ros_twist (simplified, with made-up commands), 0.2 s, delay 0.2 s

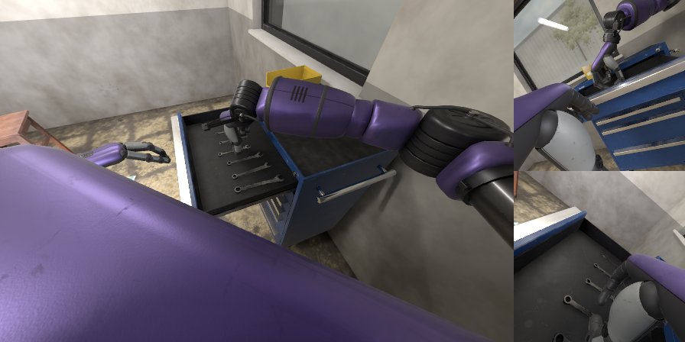R 642 378 28, 0 1 -100, 71 71 1, 10, tips 30 56 196, 30 108 198, 11 76 125, -17 70 108, -38 70 98. L 352 629 8, 36 -35 -87, -82 33 -47, 168, tips 26 19 216, 37 -183 218, 7 -183 219, -22 -184 213, -49 -181 180. Camera 131 32 576, 58 26 -77, 41 -91 -1

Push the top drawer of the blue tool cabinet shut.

right_twist: {linear: {x: 0.002, y: 0.000, z: 0.205}, angular: {x: 0.00, y: 0.00, z: 0.00}}
right_gripper: {position: 0.011}
right_thumb: {thumb_x: 0.000, thumb_y: 0.000, thumb_z: 0.000}
right_index: {index_x: 0.000, index_y: 0.000, index_z: 0.000}
right_middle: {middle_x: -0.001, middle_y: 0.001, middle_z: 0.007}
right_ring: {ring_x: 0.000, ring_y: -0.003, ring_z: 0.006}
right_little: {little_x: 0.000, little_y: 0.002, little_z: 0.010}
left_twist: {linear: {x: 0.000, y: 0.000, z: 0.000}, angular: {x: 0.00, y: 0.00, z: 0.00}}
left_gripper: {position: 0.168}
left_thumb: {thumb_x: 0.000, thumb_y: 0.000, thumb_z: 0.000}
left_index: {index_x: 0.000, index_y: 0.000, index_z: 0.000}
left_middle: {middle_x: 0.000, middle_y: 0.000, middle_z: 0.000}
left_ring: {ring_x: 0.000, ring_y: 0.000, ring_z: 0.000}
left_little: {little_x: 0.000, little_y: 0.000, little_z: 0.000}
